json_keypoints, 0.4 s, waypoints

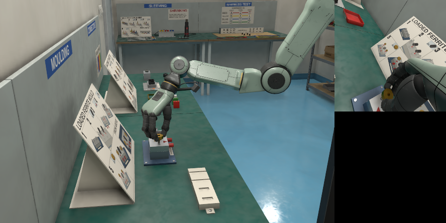R 664 -84 103, 0 0 -100, 84 54 0, 21, tips 20 34 149, 31 75 150, 8 72 150, -13 52 68. Base. Camera 782 981 597, -13 -93 -35, -99 15 -1
{"arm": {"points": [663.4, -84.0, 222.8, 646.4, -95.3, 102.8, 680.8, -73.4, 102.8], "thumb": [19.9, 33.7, 148.8], "index": [31.2, 74.8, 149.7], "middle": [7.5, 72.2, 149.8], "ring": [-13.3, 51.7, 67.8]}, "base": [0.0, 0.0, 0.000]}

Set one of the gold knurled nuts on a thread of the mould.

{"arm": {"points": [664.6, -84.6, 213.0, 653.8, -91.9, 93.0, 676.0, -77.8, 93.0], "thumb": [20.9, 50.7, 144.8], "index": [29.8, 67.0, 147.6], "middle": [7.3, 65.7, 147.1], "ring": [-13.3, 51.0, 67.8]}, "base": [-0.1, 0.0, 0.000]}
